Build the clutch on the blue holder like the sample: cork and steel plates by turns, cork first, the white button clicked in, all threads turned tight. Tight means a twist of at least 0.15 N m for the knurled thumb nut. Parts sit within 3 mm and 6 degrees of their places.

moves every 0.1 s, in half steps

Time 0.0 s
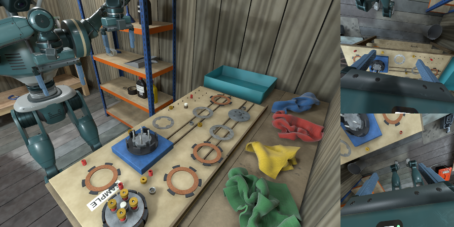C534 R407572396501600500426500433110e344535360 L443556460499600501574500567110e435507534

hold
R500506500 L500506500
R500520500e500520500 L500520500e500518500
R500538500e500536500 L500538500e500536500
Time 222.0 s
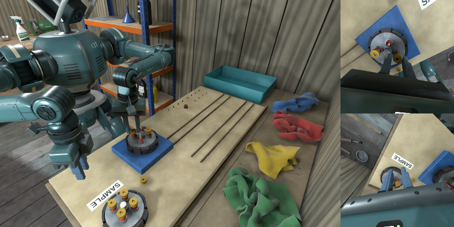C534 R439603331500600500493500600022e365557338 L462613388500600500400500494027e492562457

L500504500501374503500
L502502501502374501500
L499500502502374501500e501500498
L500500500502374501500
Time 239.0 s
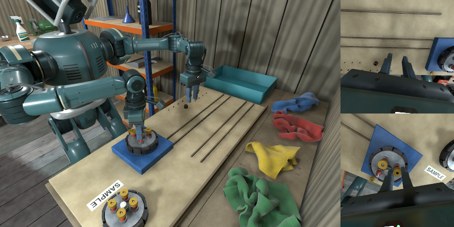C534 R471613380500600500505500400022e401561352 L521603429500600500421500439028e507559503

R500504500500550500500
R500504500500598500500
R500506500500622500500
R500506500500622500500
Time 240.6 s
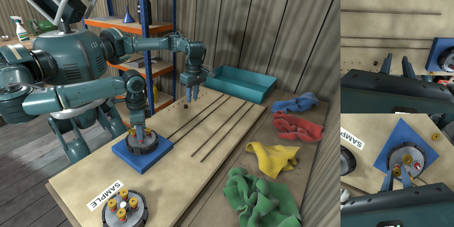C534 R471613380501600500496500600022e401561352 L521603429500600500421500439028e507559502

R501506498500624500500e502494501
R501506498500626500500
R501506498499624502500
R501506498499624502500
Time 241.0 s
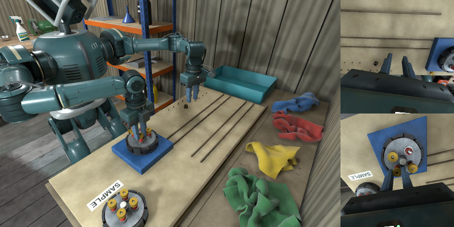C534 R471613380500600500574499567022e401560352 L521603429500600500421500439028e507559502

R501506498499624502500
R501506498499624502500
R501506498499624502500
R500506500499624502500
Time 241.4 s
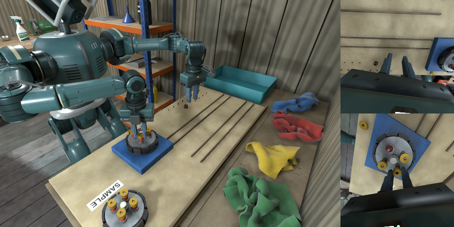C534 R471613380501600501599499487022e401559352 L521603429500600500421500439028e507559502

R500506500499624502500
R500506500499616502500
R500506500499576502500
hold
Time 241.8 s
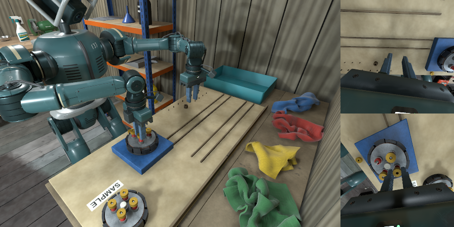C534 R471613380501600500566500425022e401559352 L521603429500600500421500439028e507559502

hold
hold
R500504500500452500510
R502502501500402500506
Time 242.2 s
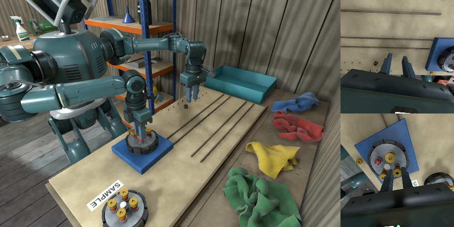C534 R471613380501600500564500423022e401559352 L521603429500600500421500439028e507559502

R502502501500374500500
R500498500500374500500
R500500500500374500500
R500500500500374500500
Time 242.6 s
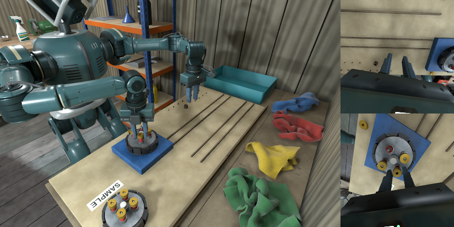C534 R471613380500600500600500509028e401560352 L521603429500600500421500439028e507559502

R500500500500374500500
R500500500500374500500
R500500500502372501500
R500500500502374501500
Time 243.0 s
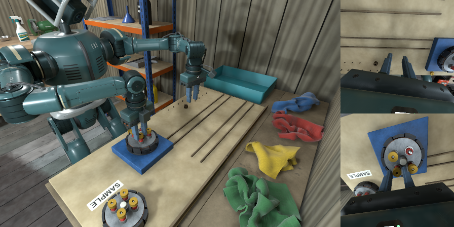C534 R471613380500600500555500584028e401561352 L521603429500600500421500439028e507559502

R500500500500374500500
R500500500501374498500
R500500500501374498500
R500500500500374500500
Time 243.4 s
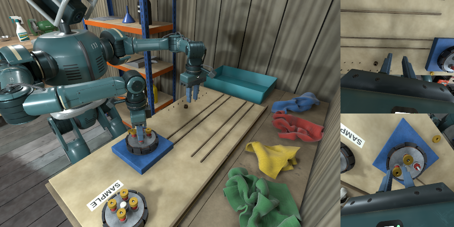C534 R471613380500600500480500598028e401561352 L521603429500600500421500439028e507559502

R500500500500374500500
R500500500500374500500
R500500500500374500500
R500500500500374500500
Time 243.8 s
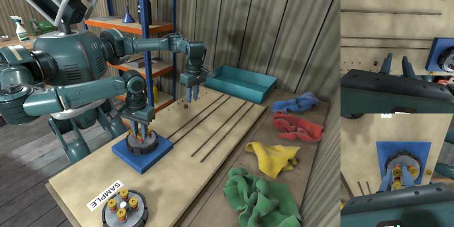C534 R471613380500600500406500535028e401561352 L521603429500600500421500439028e507559502

R500500500502374501500
R500500500502372501500
R500500500500372500500
R500500500501374498472
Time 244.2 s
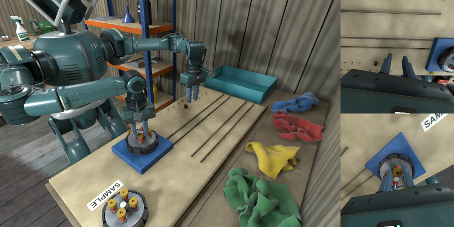C534 R471613380500600500409500458028e401562352 L521603429500600500421500439028e507559502

R500502500500374500500
R500502500500390500500
R500502500500472500500
R500502500500566500500
